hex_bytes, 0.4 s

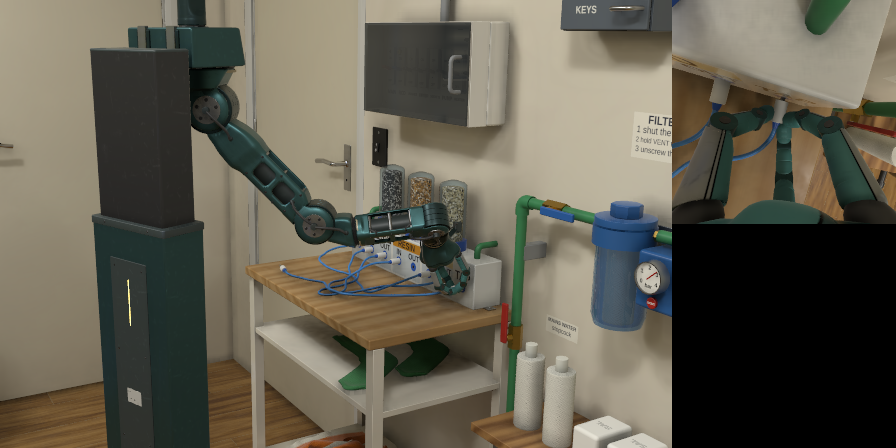R 290 611 1942, 40 89 23, 32 11 -94, 6, tips 0 -21 153, 6 3 149, -5 3 148. Base. Camera 662, 0 23 97, 100 0 0

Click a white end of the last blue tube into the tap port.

8457E782D80881F802B51800800800800800800800800800800800800
